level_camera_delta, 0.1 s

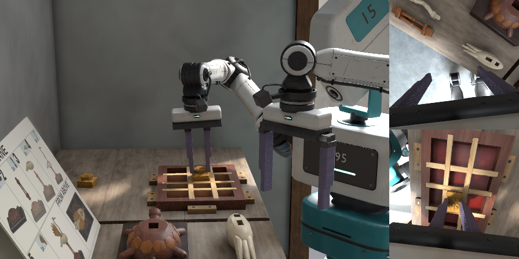R 11 506 1632, 6 100 5, -100 6 -2, 32. L 187 405 1138, 0 100 0, -67 0 74, 128. Base. Camera 1342, 0 24 97, 100 1 0

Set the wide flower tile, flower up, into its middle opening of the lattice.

R501506501497500504490 L500501500
